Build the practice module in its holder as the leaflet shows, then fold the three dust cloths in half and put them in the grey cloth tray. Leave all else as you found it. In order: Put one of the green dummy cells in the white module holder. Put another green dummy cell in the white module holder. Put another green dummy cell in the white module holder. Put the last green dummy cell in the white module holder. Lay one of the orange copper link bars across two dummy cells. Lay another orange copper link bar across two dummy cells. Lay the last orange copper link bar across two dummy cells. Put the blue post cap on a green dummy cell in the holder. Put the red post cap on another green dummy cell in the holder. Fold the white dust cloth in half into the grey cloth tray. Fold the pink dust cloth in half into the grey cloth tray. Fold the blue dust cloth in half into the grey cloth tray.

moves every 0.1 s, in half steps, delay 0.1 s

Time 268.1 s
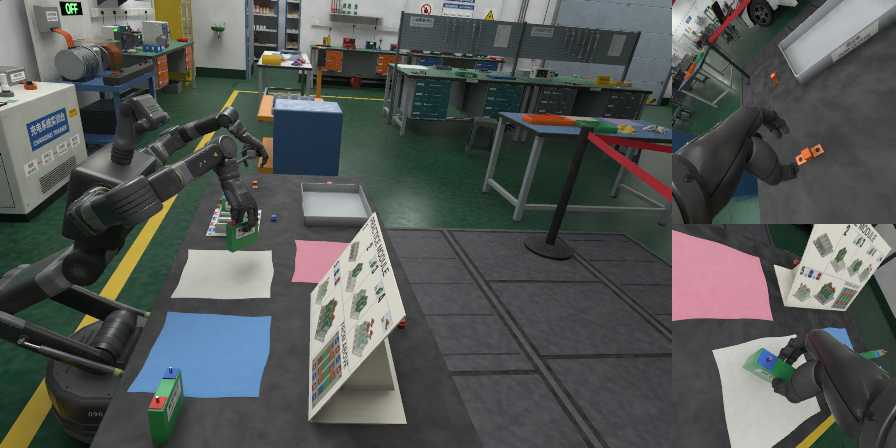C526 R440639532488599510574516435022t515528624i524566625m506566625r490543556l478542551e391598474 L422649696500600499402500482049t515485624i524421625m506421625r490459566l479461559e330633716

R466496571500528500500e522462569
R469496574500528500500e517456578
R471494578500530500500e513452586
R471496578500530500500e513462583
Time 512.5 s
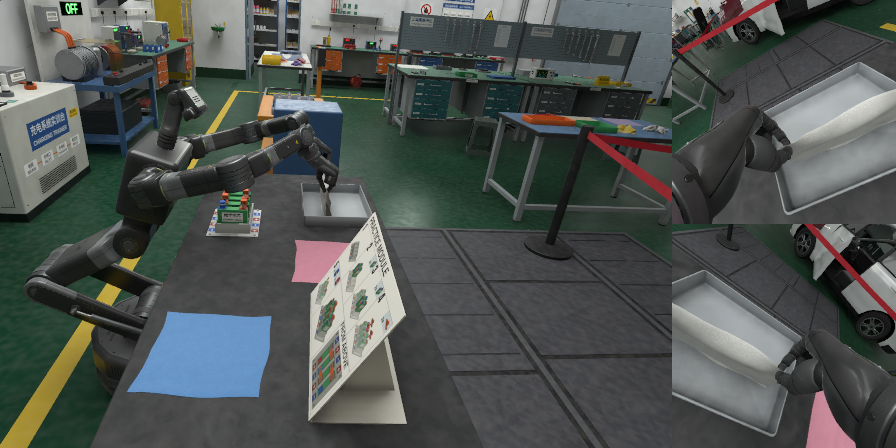C526 R501643620500600507599500511000t514541623i516554625m507545563r490543556l478542551e431607549 L495643673502597477401500490000t515459623i517445624m506455563r490457556l478458551e412623729

R493504498 L494506499
R496502498
R496502498 L496502498
hold
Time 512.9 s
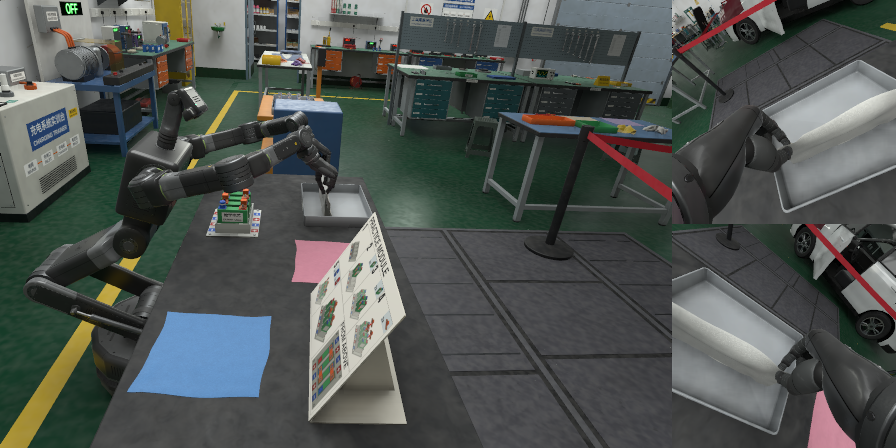C526 R500644620500600507599500511000t514541623i516554625m507545563r490543556l478542551e431607548 L494644673502597477401500490000t515459623i517445624m506455563r490457556l478458551e411624730

hold
L497498500
hold
hold
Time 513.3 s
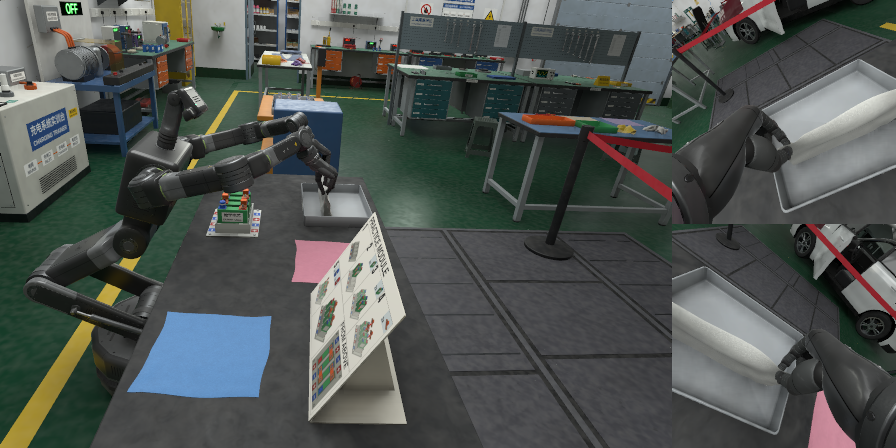C526 R500645620500600507599500511000t514541623i516554625m507545563r490543556l478542551e431607548 L494645673502597477401500490000t515459623i517445624m506455563r490457556l478458551e411624730

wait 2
R501498502 L502496499
R506498501 L504496499
R510498500 L510498500e505492491
R514498499 L514498502e507494490
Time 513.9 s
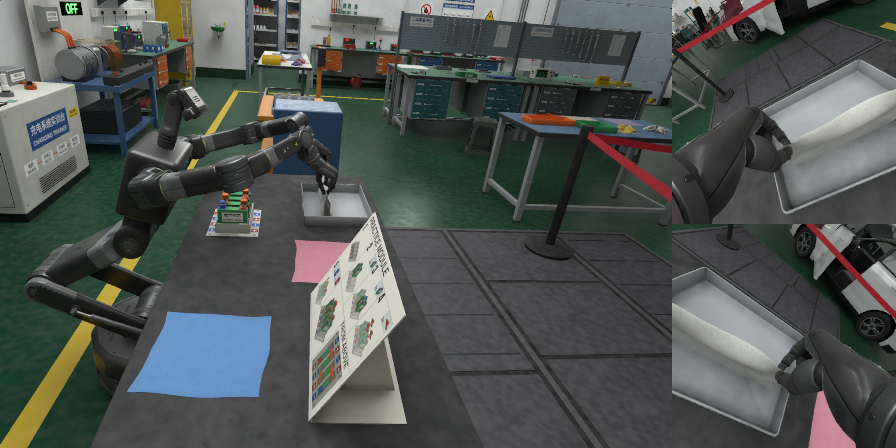C526 R501645620500600507599500511000t514541623i516554625m507545563r490543556l478542551e431607549 L495645673502597477401500490000t515459623i517445624m506455563r490457556l478458551e411624730

R518498501 L520498503
R522500503 L524498502
R525498503 L527498502
R527500502 L526498500
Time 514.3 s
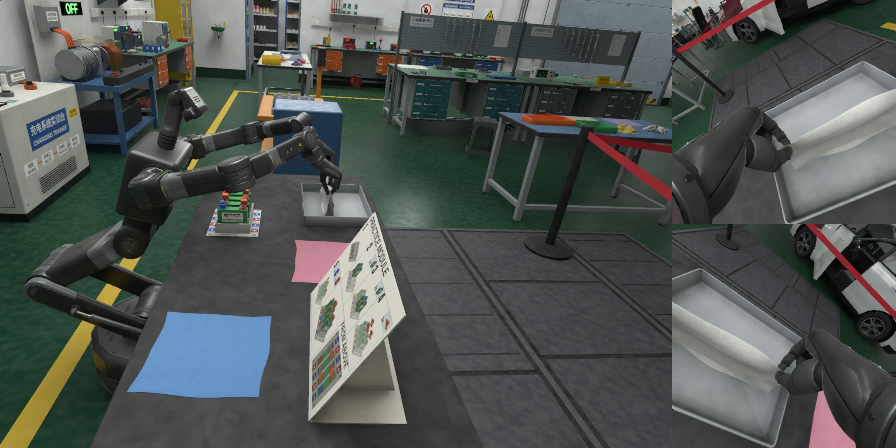C526 R505645620499600507599500511000t514541623i516554625m507545563r490543556l478542551e432608551 L500645674502597477401500490000t515459623i517445624m506455563r490457556l478458551e413623728

R527502502 L524500502
R525506503 L524504502
R522508503501500502500 L524508502501500502500
R522510503 L522512503
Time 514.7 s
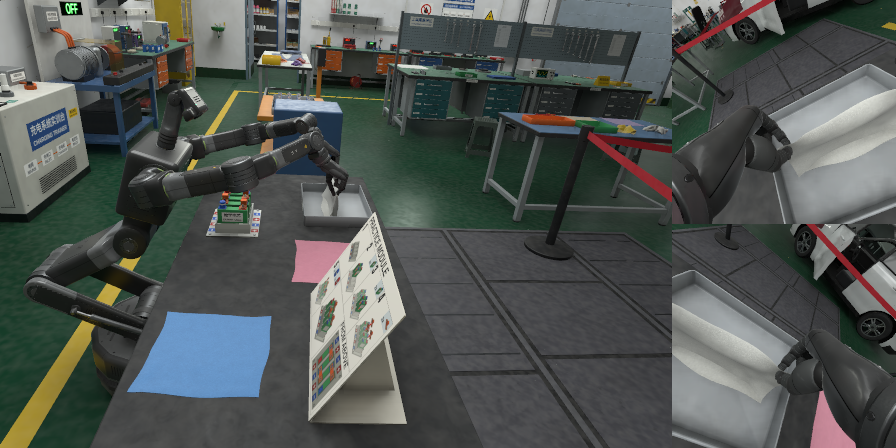C526 R510646621499600507599500511000t514541623i516554625m507545563r490543556l478542551e434610555 L505646674502597477401500490000t515459623i517445624m506455563r490457556l478458551e415623724

R521512501 L521514501
R520514500 L520516503
R518516501500500500500 L518516501500500500500
R518518501 L518516501500498503500
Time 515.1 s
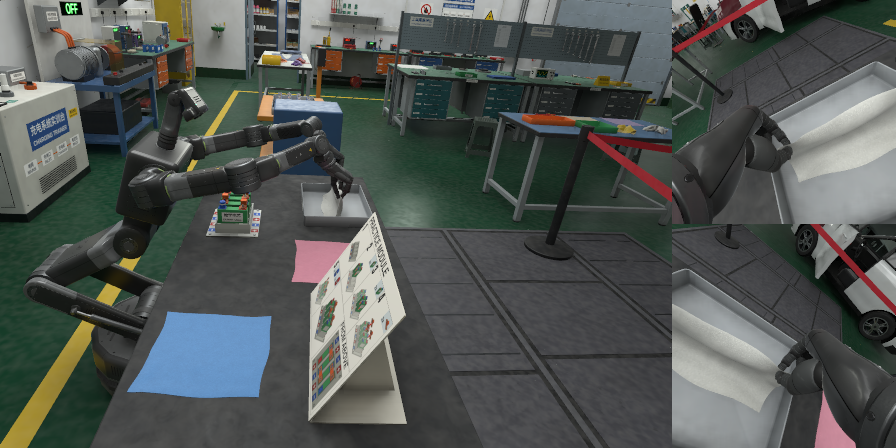C526 R515649621498600507599501511000t514541623i516554625m507545563r490543556l478542551e435612559 L509649675501597478401499490000t515459623i517445624m506455563r490457556l478458551e417624721

R517520502500500503500 L518518501
R517520502 L516518501500500503500
R516520501500500503500 L515520503
R516520501 L514520502
